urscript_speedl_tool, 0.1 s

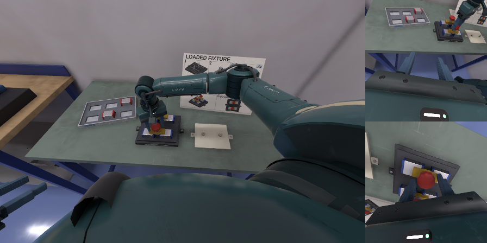R -123 473 373, 0 100 0, -89 0 -46, 54. L -395 368 96, 23 56 80, 96 0 -28, 54. Base. Head -26 50. Camera 569, 0 76 65, 100 0 0

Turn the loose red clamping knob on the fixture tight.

speedl(in_tool([0.000, 0.000, 0.000, 0.00, -0.01, -1.69]), a=5) # right
rq_move(131) # right
speedl(in_tool([0.000, 0.000, 0.000, 0.00, 0.00, 0.00]), a=5) # left
rq_move(130) # left
set_base([0.000, 0.000, 0.00])
set_head([0.00, 0.00])
